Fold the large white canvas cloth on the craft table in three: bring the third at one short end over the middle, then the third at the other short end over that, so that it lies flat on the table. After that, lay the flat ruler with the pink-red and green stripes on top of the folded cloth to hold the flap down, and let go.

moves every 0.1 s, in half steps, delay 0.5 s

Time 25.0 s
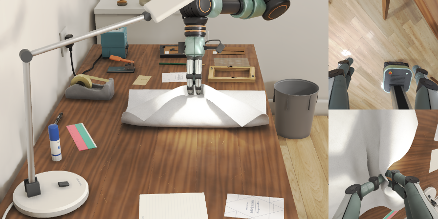C525 R517650607497593464491464407000t500495641i512506644m488506644e580606675 L616653481500600500434500575126t500575645i512426647m488426647e674616531

R507544552518500498500
R507538531514500499500
R504528520512500499500
R504516509516500501500t500513493i500489495m500489495
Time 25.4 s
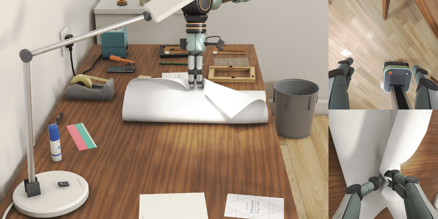C525 R519656627499596473491473404000t500495641i512506644m488506644e581594693 L616653481500600500434500575126t500575645i512426647m488426647e674615531

R502506502525500501500t500500501i500500499m500499499
R502498500529500502500t500486504i500512502m500511502
R502496502531502502500t500488504i500509502m500509502
R505494503531502502500t500479503i500517502m500517502
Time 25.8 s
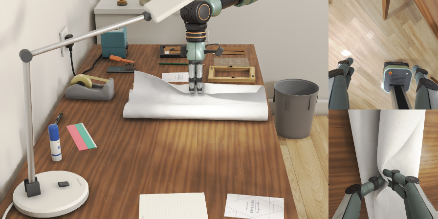C525 R519665638500599485491485402000t500495641i512506644m488506644e583595695 L616653481500600500434500575126t500575645i512426647m488426647e674615531

R505492503531502500500t500493501i500506501m500506501
R504490507531500500500t500490500i500510500m500510500
R504490511531500502500t500498500i500504500m500504500
R506492517531502502500t500492500i500509500m500509500
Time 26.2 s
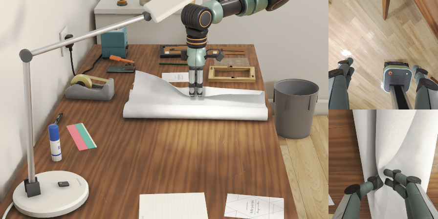C525 R519666639499600502491502400005t500489644i512511645m488511645e584602687 L616653481500600500434500575126t500575645i512426647m488426647e674616531

R505494522529502502500t500497500i500504500m500504500
R505498523525500501500t500491500i500509500m500509500
R505502525518500500500t500497500i500503500m500503500
R505508525t500491500i500509500m500509500
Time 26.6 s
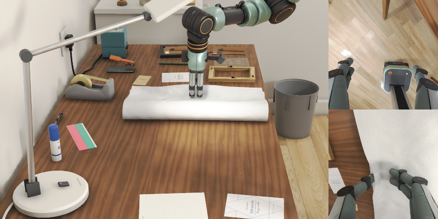C525 R520665641499597525490524404030t500475646i512523646m488523646e584609675 L616653481500600500434500575126t500575645i512426647m488426647e674616531

R505512525504500501500
R504512518
R502510510
hold
